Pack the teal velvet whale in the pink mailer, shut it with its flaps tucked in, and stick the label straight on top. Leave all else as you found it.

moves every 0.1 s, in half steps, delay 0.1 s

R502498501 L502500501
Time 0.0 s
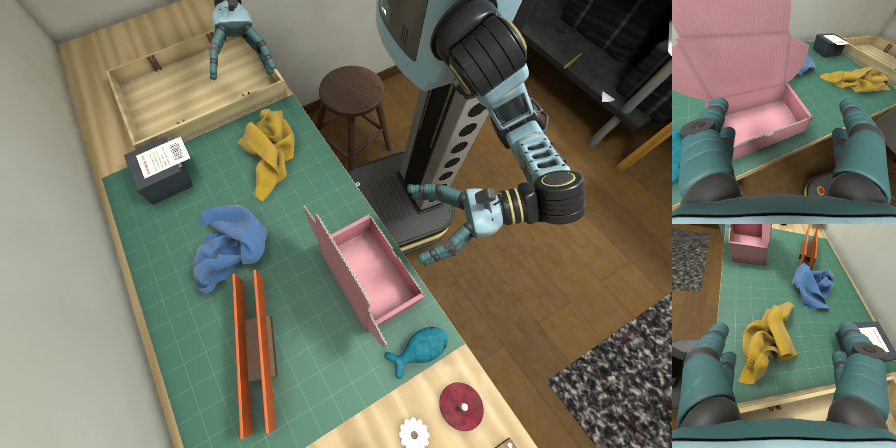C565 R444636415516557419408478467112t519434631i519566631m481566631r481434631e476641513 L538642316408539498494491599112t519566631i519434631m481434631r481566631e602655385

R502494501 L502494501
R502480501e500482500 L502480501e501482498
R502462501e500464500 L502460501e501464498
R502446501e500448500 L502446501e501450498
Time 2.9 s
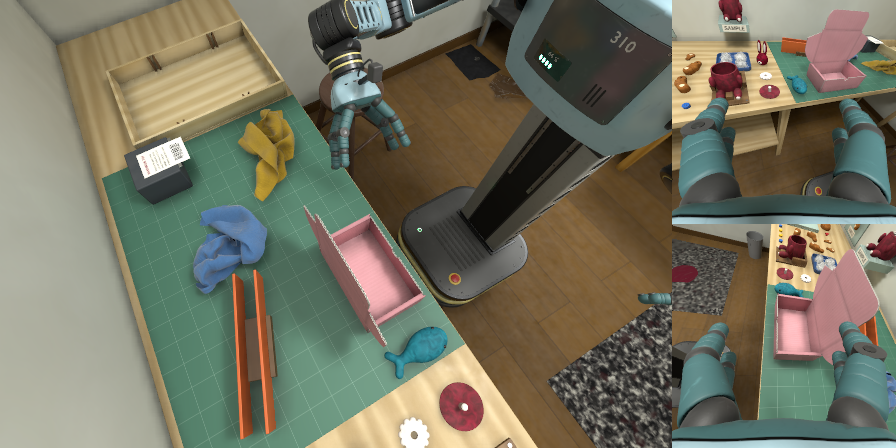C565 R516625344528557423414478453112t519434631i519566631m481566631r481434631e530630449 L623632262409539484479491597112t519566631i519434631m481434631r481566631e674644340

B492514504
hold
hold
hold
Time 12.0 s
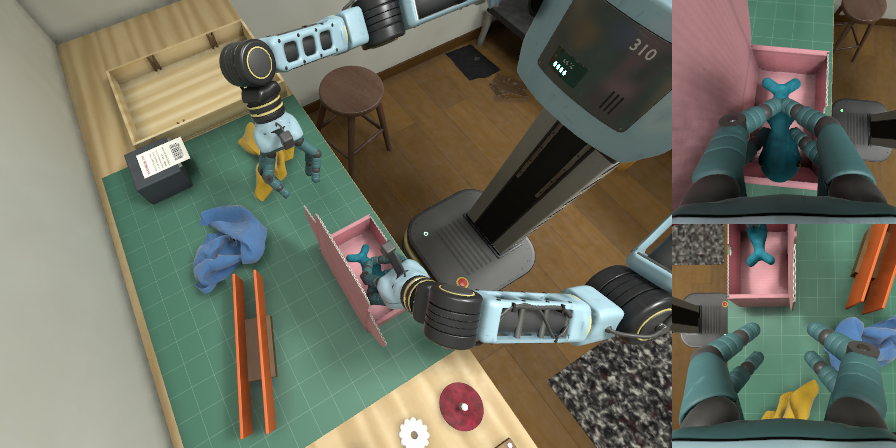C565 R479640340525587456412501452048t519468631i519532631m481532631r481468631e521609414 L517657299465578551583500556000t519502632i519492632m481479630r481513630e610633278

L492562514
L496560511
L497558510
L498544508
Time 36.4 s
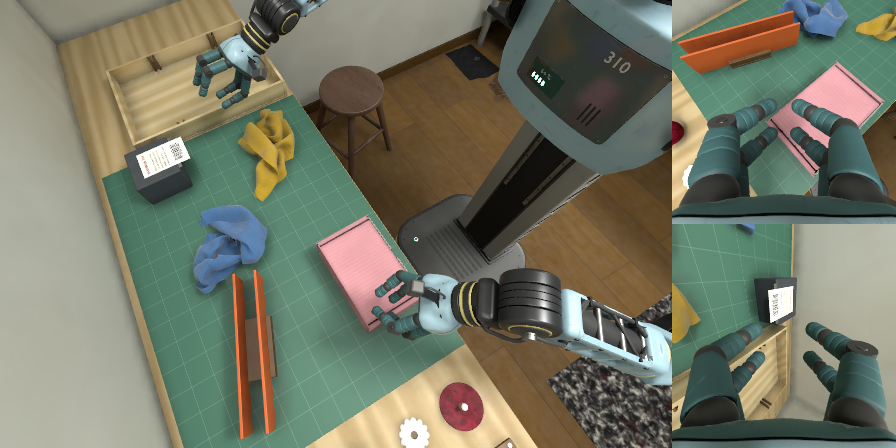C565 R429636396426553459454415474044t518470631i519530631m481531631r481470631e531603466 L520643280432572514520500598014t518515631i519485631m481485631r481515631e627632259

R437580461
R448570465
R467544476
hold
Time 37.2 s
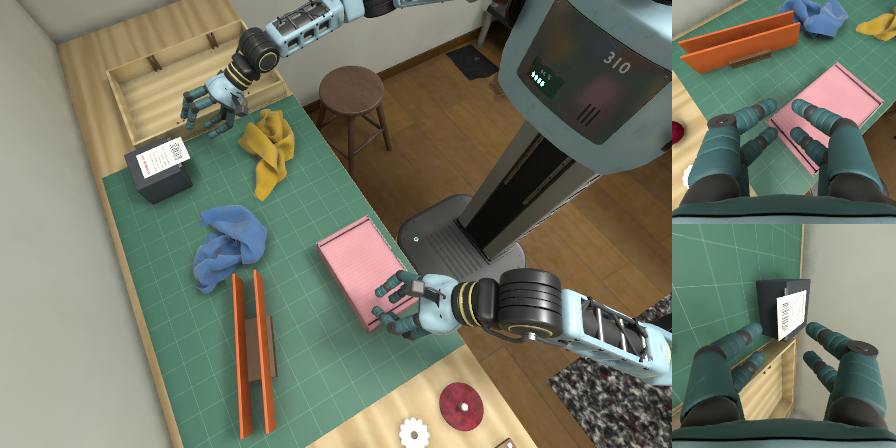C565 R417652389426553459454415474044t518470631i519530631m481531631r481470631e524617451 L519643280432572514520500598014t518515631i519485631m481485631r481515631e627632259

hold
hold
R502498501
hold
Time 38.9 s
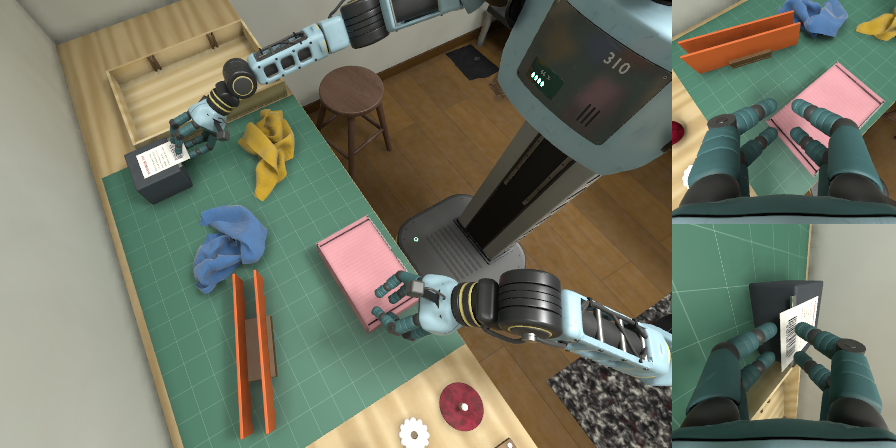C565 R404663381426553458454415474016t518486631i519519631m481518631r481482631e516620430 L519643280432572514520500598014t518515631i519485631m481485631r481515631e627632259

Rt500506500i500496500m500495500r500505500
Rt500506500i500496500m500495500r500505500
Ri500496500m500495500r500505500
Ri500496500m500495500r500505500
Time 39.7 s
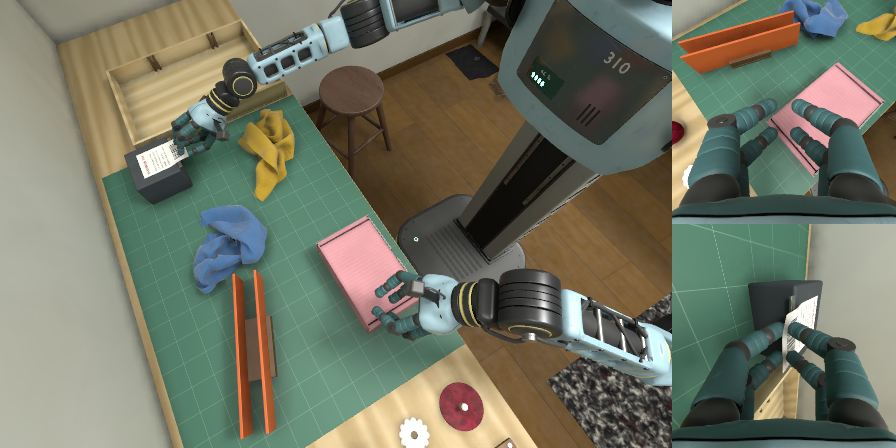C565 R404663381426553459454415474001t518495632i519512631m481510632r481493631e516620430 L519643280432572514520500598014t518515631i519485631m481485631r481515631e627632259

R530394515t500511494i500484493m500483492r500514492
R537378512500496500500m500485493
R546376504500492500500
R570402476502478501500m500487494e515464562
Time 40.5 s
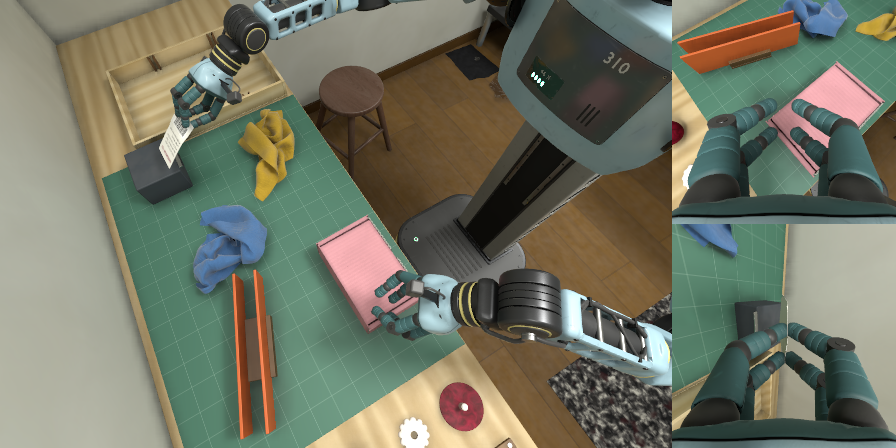C565 R421636377433553448459415466000t518498630i519509630m481507630r481495630e520612450 L519643280432572514520500598014t518515631i519485631m481485631r481515631e627632259

R635496396501436498500
R633496395501436498500
R633494395501436498500 L506500501
R632496396501436498500 L523506511
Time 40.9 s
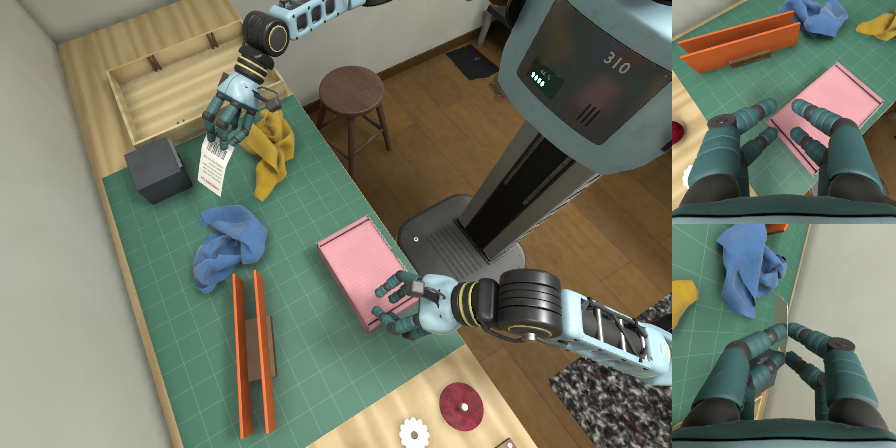C565 R442635360454555430472416453000t518498630i519509630m481507630r481495630e522612452 L519643280432572514520500598014t518515631i519485631m481485631r481515631e627632259

R632498396501438498500 L542514522
R629500397501438498500 L557518533
R629502397500438500500e480522447 L560520535
R627506398500440500500 L545514526
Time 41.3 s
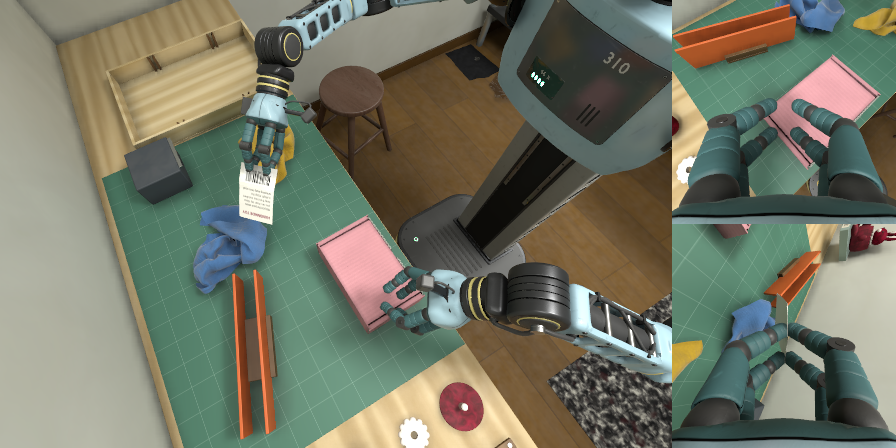C565 R464635343481556419488417445000t518498630i519509630m481507630r481495630e521615448 L524645282432572514520500598014t518515631i519485631m481485631r481515631e632632259

R626510400501440498500 L527508513
R623512400501442498500 L510502506
R622512402503442499500t500508496i500485493r500512494
R622512402503442499500
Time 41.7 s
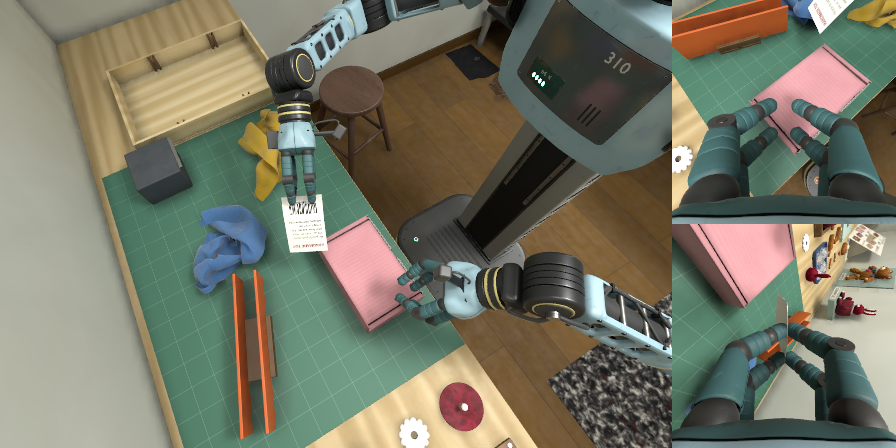C565 R485637327508556418507417444000t518498630i519509630m481507630r481495630e518619437 L530646286432572514520500598014t518515631i519485631m481485631r481515631e637632259

R620510406503444499500
R607510416501450498500
R586506432500460500500
R557506457500474500500
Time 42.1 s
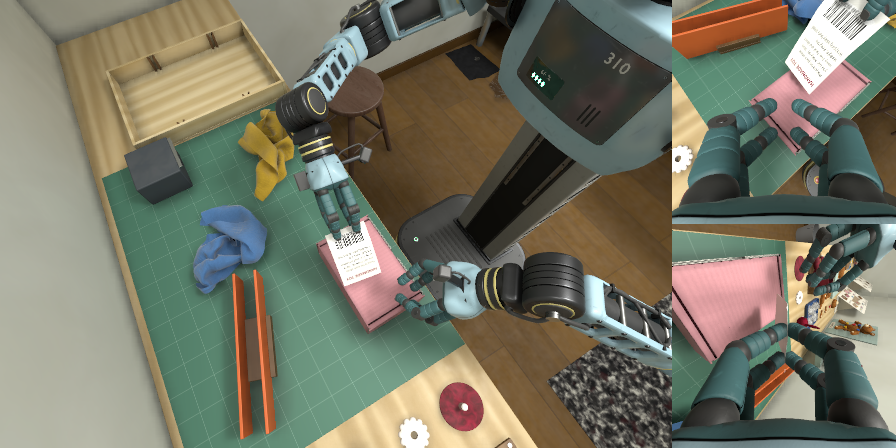C565 R504639312533557425523418448000t518498630i519509630m481507630r481495630e516622422 L530646286432572514520500598014t518515631i519485631m481485631r481515631e637632259

hold
R512500495
hold
hold
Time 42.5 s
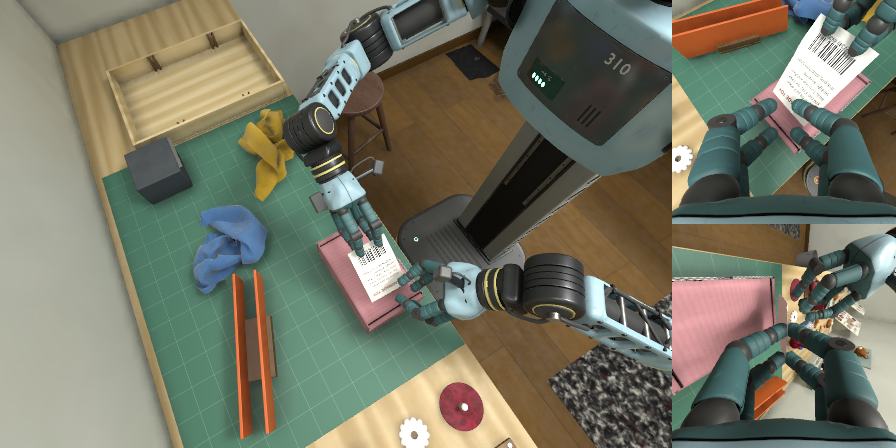C565 R511640306542558430529418450000t518498630i519509630m481507630r481495630e516623415 L530646286432572514520500598014t518515631i519485631m481485631r481515631e637632259

hold
hold
hold
R498500503 L501498503
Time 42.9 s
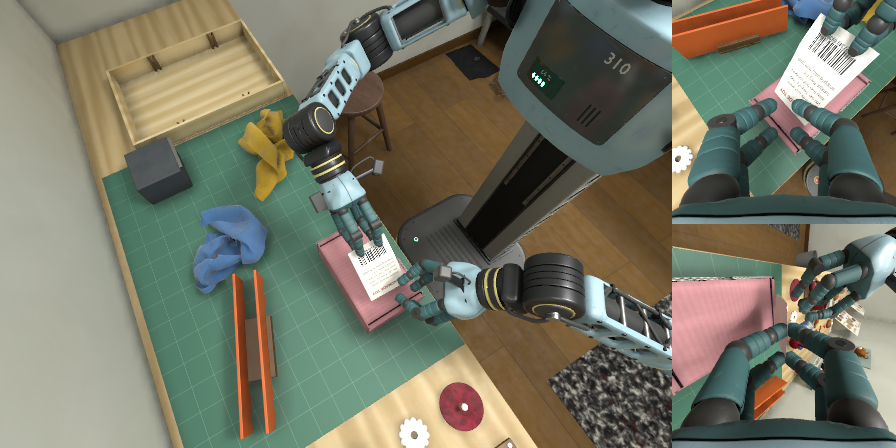C565 R511639306542558430529418450000t518498630i519509630m481507630r481495630e516623415 L530646286432572514520500598014t518515631i519485631m481485631r481515631e637632259

hold
hold
Ri500484492m500488495
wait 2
R503516502
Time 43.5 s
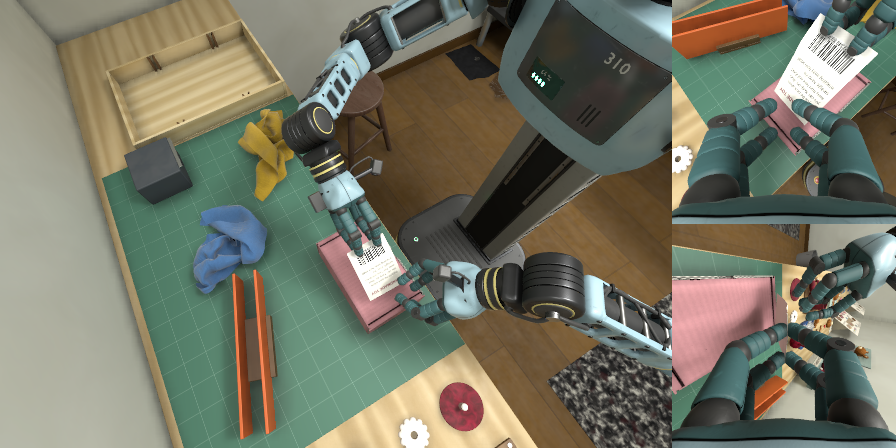C565 R511640306542557430529418450000t518498630i519509630m481507630r481495630e516623415 L530646286432572514520500598014t518515631i519485631m481485631r481515631e637632259

R502534504 L498502503
R500548507e509512508 L486508513500508500500
R497552512e509512512 L468518523500516500500
R493550519 L452526535501524503500
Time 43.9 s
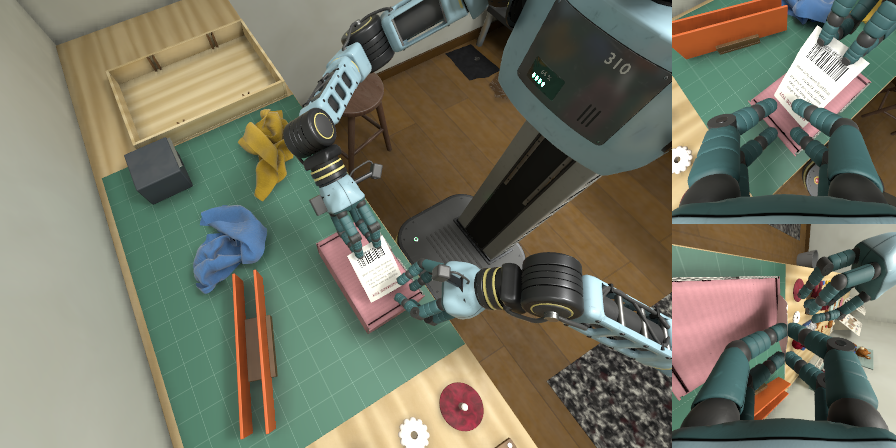C565 R511644306542557430529418451000t518498630i519509630m481507630r481495630e517625415 L529647286432572514521500598014t518515631i519485631m481485631r481515631e636633259

R489548523 L443532538501530503500
R488544525 L446536538501528503500
R489544523 L453538533501524503500
R491544523 L470538524
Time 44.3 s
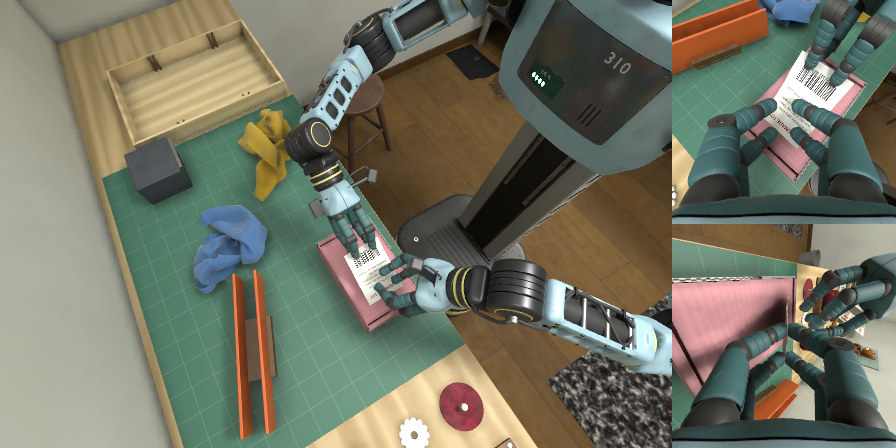C565 R509652310542557430529418451000t518498630i519509630m481507630r481495630e518627418 L521652292434571525535500594014t518515631i519485631m481485631r481515631e628635262

R492542521 L483538518500508500500
R496530514 L494534510
R498516508 L498532508500502500500
L500524504
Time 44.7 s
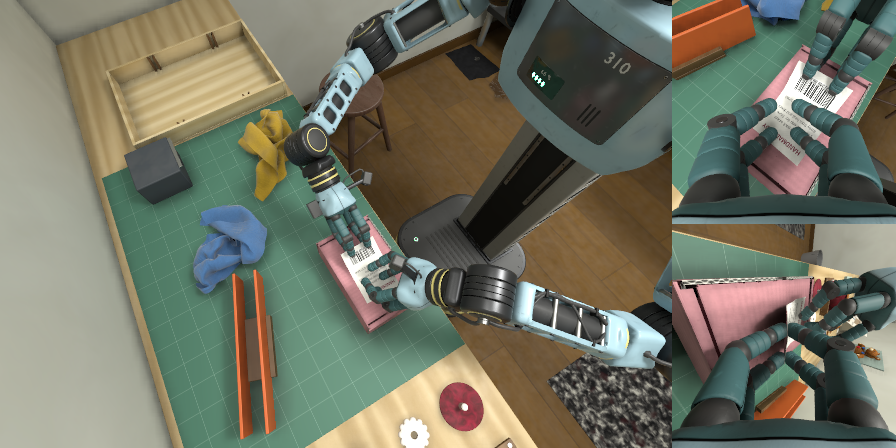C565 R508659313542557430529418451000t518498630i519509630m481507630r481495630e520629420 L516658295436571529541500591014t518515631i519485631m481485631r481515631e625637264

hold
hold
hold
R503498499512500507500t500507497i500489494m500491496r500508496 L502510501
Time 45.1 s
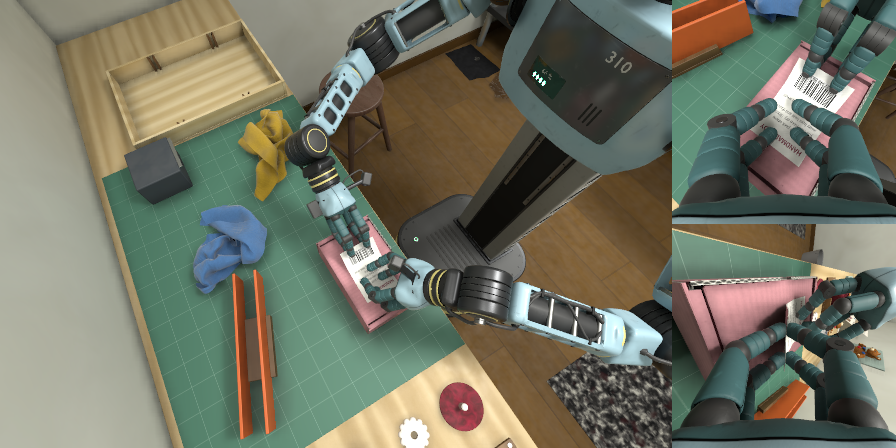C565 R508660313541557429529418451000t518497631i519508630m481507630r481495630e520629420 L516660295435570529541500591014t518515631i519485631m481485631r481515631e625638265

R505498496526500515500t500502499i500496498m500497499r500503499 L502512501
R507500492545500526500t500499500i500501500m500501500r500499500
R507502488560500533500t500497500i500503500m500503500r500497500 Lm500500501
R507504488568500538500t500495500i500505500m500505500r500494500
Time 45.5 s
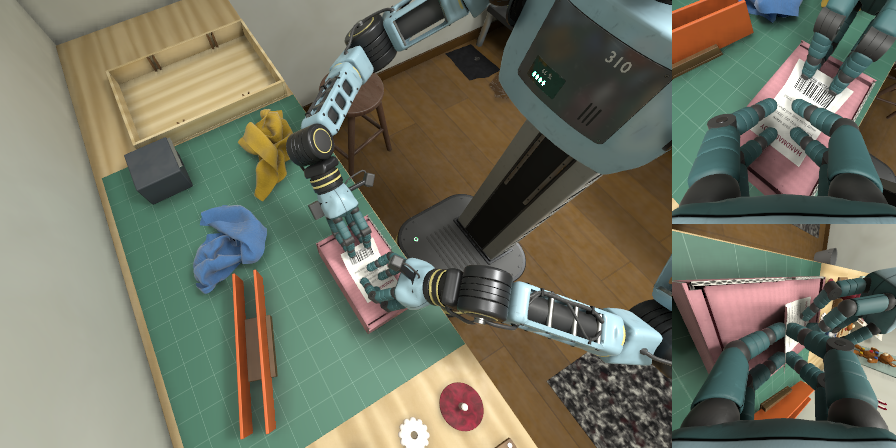C565 R508660313537568437535427442000t518496631i519509630m481508631r481495630e518626418 L516660295435571529541500591014t518515631i519485631m481485630r481515631e625638265

R506506490569500540500t500487500i500511501m500510500r500488501
R504506493560500535500t500486500i500507501m500507500r500486502
R501504498549500531500t500488500i500502501m500504500r500487502
R497502505535500520500t500492499r500491501 Lr500500499
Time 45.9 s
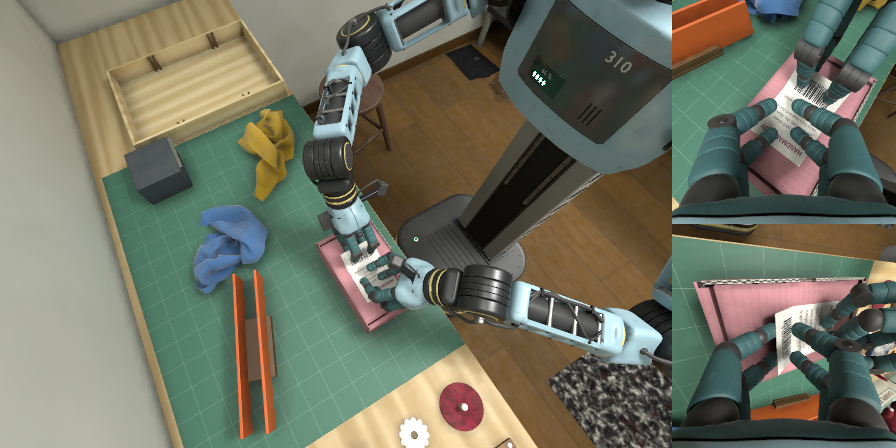C565 R509661312520592466547460421015t518486631i519517631m481516631r481486630e514617405 L516660295435570529541501591014t518515631i519485631m481486630r481515631e625638265

R493498512522500513500t500496500i500499500m500499500r500496501
R491498516512500507500t500504499i500495498m500493498r500506498 Lr500499499
R491498516t500509498i500489495m500488495r500513496 L502510501m500496502
Rt500511497i500486494m500485494r500516494 Lm500494503
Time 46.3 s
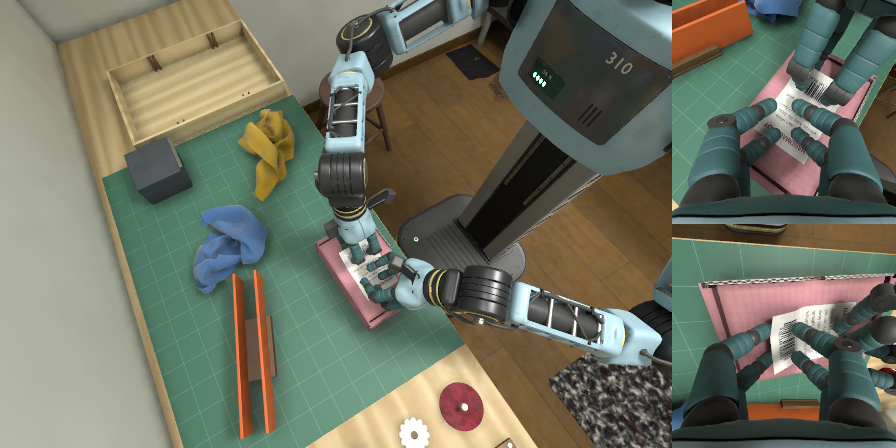C565 R508662313511598481550478416017t518482630i519515631m481515631r481483630e514613399 L516660296435570529541500591014t518515631i519485631m481489630r481516631e625638265

Rm500489496r500511496 Lm500493503r500499500
Rt500502500i500498500m500495498r500503499 Lm500492503
Rt500499501i500500501m500495499r500501500
Rt500498501i500502501m500498499r500498501 Lm500491503
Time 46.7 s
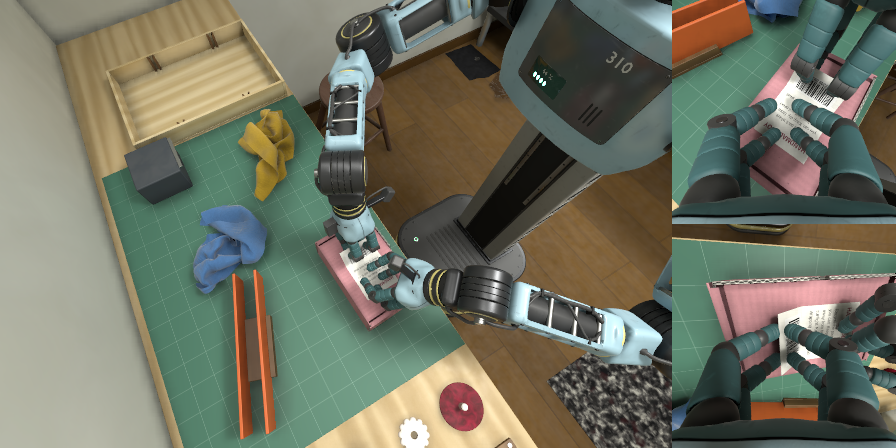C565 R508662314510598482550479416001t518490628i519508628m481511629r481492628e513613399 L516660296435570529542500591014t518515631i519485631m481489630r481515630e625638265

Rt500498501i500503501m500499500r500497501 Lm500490503
Rt500497501i500505501m500501500r500495501 Lm500489504
Ri500505502m500502501r500495501 Lm500488504
Rt500497501 Lr500500501
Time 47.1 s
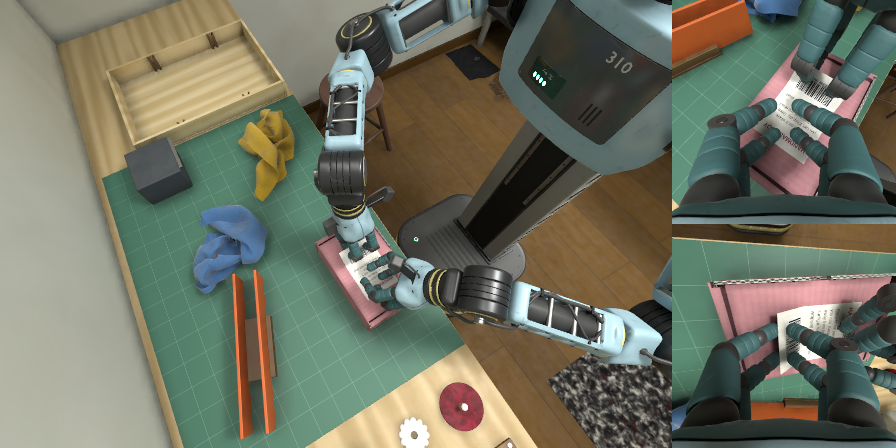C565 R507662314510598482550479416006t518488630i519511629m481511629r481490629e513613399 L516660296435570529541500591014t518515631i519485631m481489630r481515630e625638265

Ri500503501m500502501r500496501 Lm500487504
Rm500502501r500496501 Lm500486504
R494494510497504498500 L500508500m500485504
R487486527491510492500t500498501i500501501m500503501r500496502 L500506500r500501500
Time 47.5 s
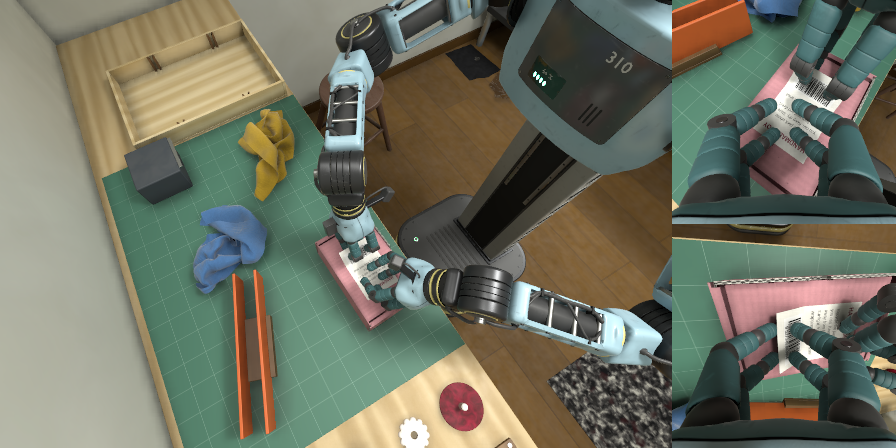C565 R507662314510598482550480416013t518486630i519515630m481513630r481488630e513613399 L516660296435570529542500591014t518515631i519485631m481488630r481514631e625638265

R479476543485518486500i500501501e488500565 L500498500m500484504
R479468552481524482500r500498501 L498486503
R480462553478528478500 L492480514m500486503
R483460553478530478500 L484480528m500493502
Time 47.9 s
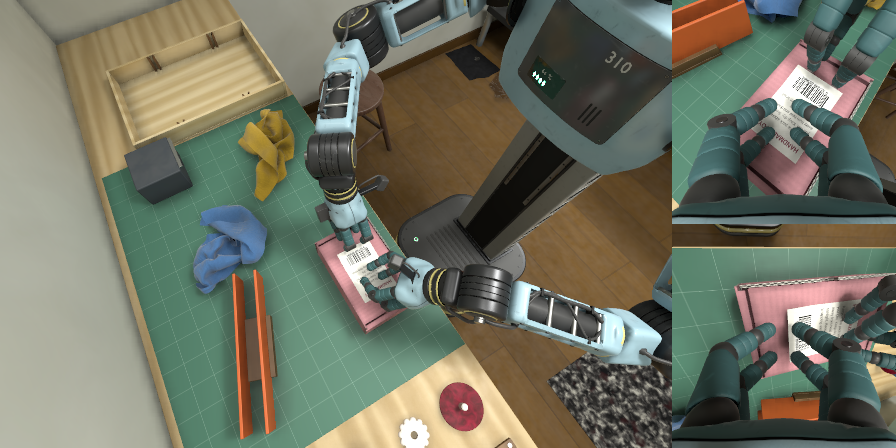C565 R505659319514596475541471414016t518484631i519516631m481515631r481484631e512613408 L516660296436571529541500591014t518515631i519485631m481479633r481515631e625638265

R485460554476530477500 L482492536m500506499
R487460555476532477500 L486512531m500511497
R487460555476532477500 L493522519m500511497
R485460554476530477500 L498518508m500507498
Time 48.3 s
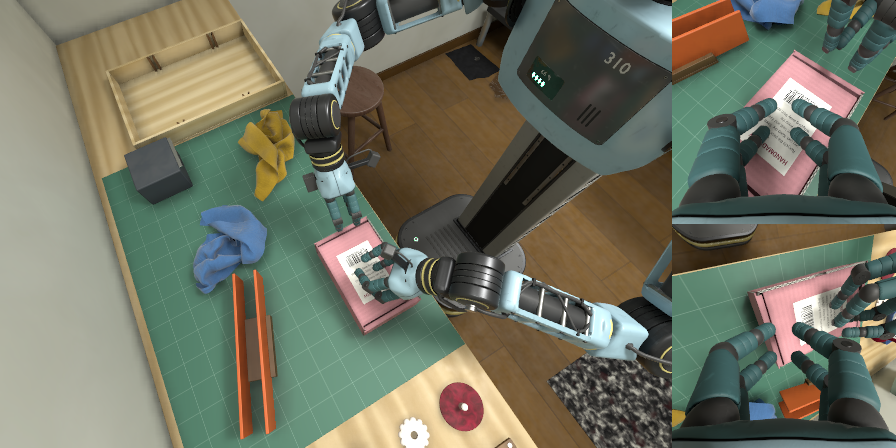C565 R502652327520589460522456413016t518484631i519516631m481516631r481484631e512614422 L513658300436571529541500591014t518515631i519485631m481478633r481515631e621639267

R486462552477528480500 L500504504
R488466549479528481500 L499488506
R491472539482522483500 L493480517m500503499
R495482525 L485480530
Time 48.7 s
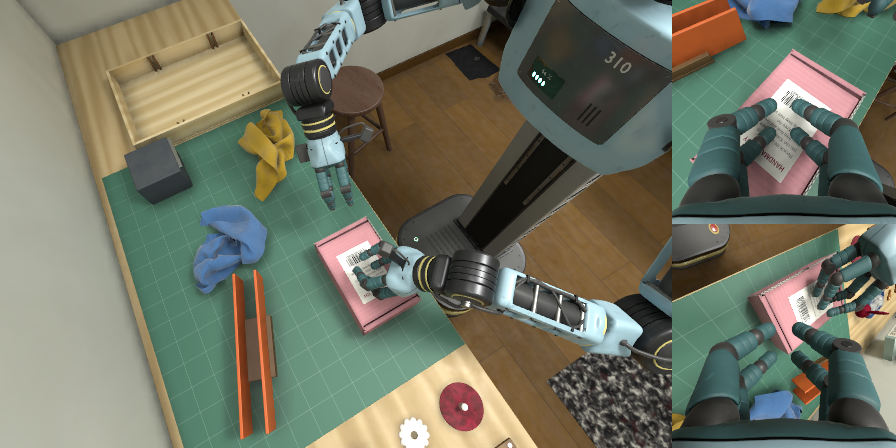C565 R499646335522580445501443418016t518484631i519516631m481516631r481484631e515615436 L513660301436571529541500591014t518515631i519485631m481484631r481515631e620639268

L482494536m500501500
R500498504498502499500 L486514529
R502500501 L493522517
hold
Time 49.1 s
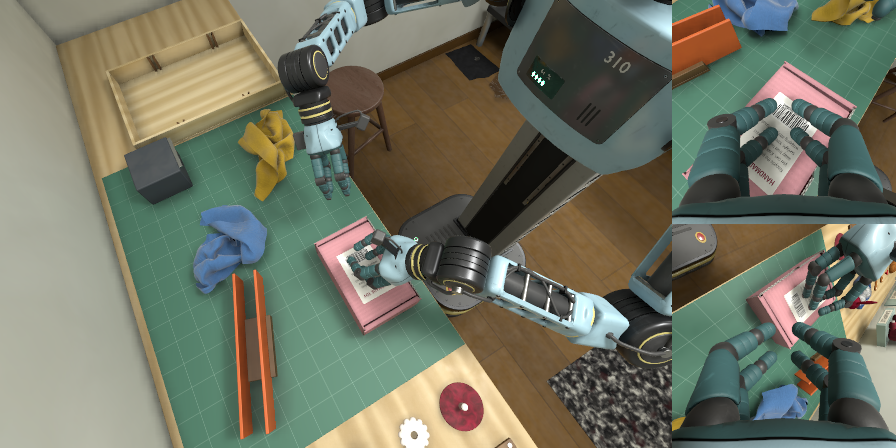C565 R498644338523577440493440421016t518484631i519516631m481516631r481484631e517614440 L510658306436571529541500591014t518515631i519485631m481485631r481515631e616640270

L500502504
L499486506
L494480515
L486480529
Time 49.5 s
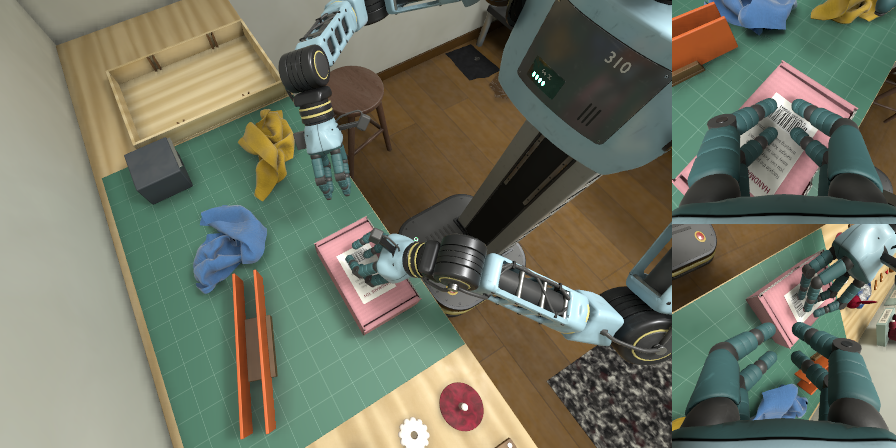C565 R499644338522577440493439421016t518484631i519516631m481516631r481484631e517614440 L509660307436571529541500591014t518515631i519485631m481485631r481515631e616641271

L482494536
L486512529
L492522518
hold
